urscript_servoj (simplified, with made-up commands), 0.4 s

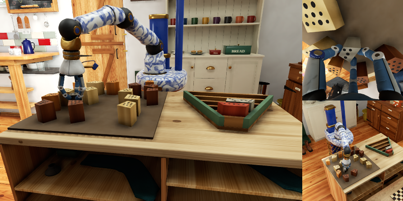R joints 21 59 2 49 -9 73 -32, 636 -243 73, -5 -12 -99, 97 25 -8, 34, tips 0 -37 147, 15 11 147, -15 12 147. Torso joints 480. Base. Camera 1318 192 285, -94 -16 -30, -17 99 -2
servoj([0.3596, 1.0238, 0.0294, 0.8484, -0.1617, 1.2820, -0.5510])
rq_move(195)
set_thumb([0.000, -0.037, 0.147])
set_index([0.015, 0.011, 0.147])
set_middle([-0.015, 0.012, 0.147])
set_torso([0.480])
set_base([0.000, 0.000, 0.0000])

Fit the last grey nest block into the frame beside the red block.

servoj([0.3422, 0.9796, 0.0395, 0.8835, -0.1736, 1.2883, -0.5905])
rq_move(221)
set_thumb([0.000, -0.020, 0.142])
set_index([0.016, 0.002, 0.145])
set_middle([-0.013, 0.001, 0.144])
set_base([0.000, 0.000, 0.0001])
